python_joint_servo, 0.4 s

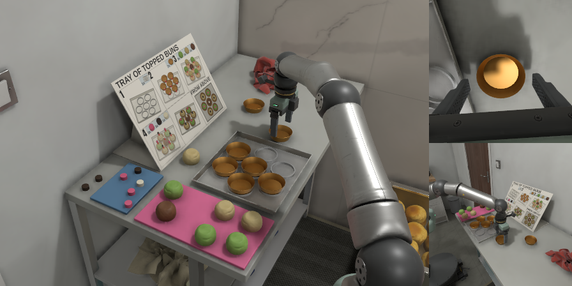R joints 46 62 6 46 -6 72 -45, 552 -487 45, 0 0 -100, 7 -100 0, 94. Torso joints 470. Base. Camera -30 603 863, 50 -63 -59, -78 -62 0
arm.servo_j([0.802, 1.087, 0.113, 0.803, -0.106, 1.259, -0.784])
arm.gripper.move(0.094)
torso.move(0.470)
base.move(0.000, 0.000, 0.000)

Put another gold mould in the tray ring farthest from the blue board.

arm.servo_j([0.802, 1.109, 0.111, 0.803, -0.107, 1.236, -0.784])
